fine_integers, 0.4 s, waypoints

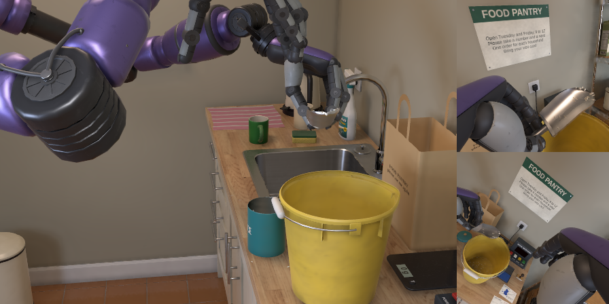R 713 -280 658, 0 0 -100, 100 0 0, 168, tips 26 -18 216, 37 182 218, 7 183 219, -22 184 213, -49 181 180. L 958 32 400, 4 -52 -85, -97 20 -17, 12, tips 26 -62 217, 37 -99 219, 7 -99 219, -22 -96 212, -49 -99 191. Camera 551 -1501 945, 11 92 -37, 99 -12 -1
71295,-28023,65779,-22237,-22189,62,16800,2616,-1850,21619,3687,18235,21831,693,18312,21929,-2193,18382,21281,-4909,18074,18003,95834,3156,40002,16997,-21824,6572,1154,2630,-6155,21725,3715,-9925,21890,659,-9932,21861,-2198,-9602,21216,-4851,-9925,19132

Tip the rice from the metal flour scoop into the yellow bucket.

71298,-28028,65775,-22256,-22197,30,16800,2613,-1849,21619,3689,18233,21832,692,18310,21930,-2195,18379,21282,-4910,18071,18004,93316,800,38334,16895,-18778,8714,0,2247,-9308,20583,3537,-8212,21203,711,-9128,21540,-2111,-9019,20961,-4851,-9925,19130
